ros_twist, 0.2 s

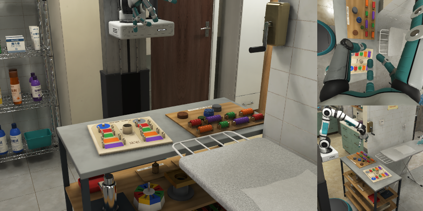R 530 -86 462, 36 44 -82, 71 -70 -7, 37, tips 0 -29 146, 111 -36 130, 15 21 146, -15 21 146, -111 -36 130. Base. Camera 1829 -682 598, -85 40 -34, 43 90 0

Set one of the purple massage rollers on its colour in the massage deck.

twist: {linear: {x: 0.070, y: 0.142, z: 0.017}, angular: {x: -0.57, y: -0.02, z: 0.41}}
gripper: {position: 0.040}
thumb: {thumb_x: 0.000, thumb_y: 0.002, thumb_z: 0.000}
index: {index_x: 0.006, index_y: -0.002, index_z: 0.001}
middle: {middle_x: 0.000, middle_y: 0.001, middle_z: -0.002}
ring: {ring_x: 0.000, ring_y: 0.001, ring_z: -0.002}
little: {little_x: -0.006, little_y: -0.002, little_z: 0.001}
cmd_vel: {linear: {x: 0.000, y: 0.000}, angular: {z: 0.00}}
